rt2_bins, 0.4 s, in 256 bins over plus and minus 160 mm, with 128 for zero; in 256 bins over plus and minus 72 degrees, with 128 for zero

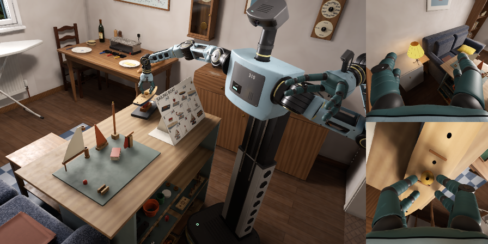R 280 -725 141, 0 0 -100, 93 -38 0, 35, tips 18 -26 131, 19 26 131, -19 24 131, -19 -24 131. L 306 407 646, 94 -10 -33, -9 -100 2, 112, tips 19 66 131, 19 -66 131, -19 -66 131, -19 66 131. Base. Camera 900 751 924, -45 -71 -54, -87 49 8

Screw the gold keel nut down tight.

0 140 130 128 128 128 212 176 128 128 128 128 128 128 128 128 128 128 128 128 128 128 128 128 128 128 0 128 128 128 128 128 128 128 128 128 128 128 128 128 128 128
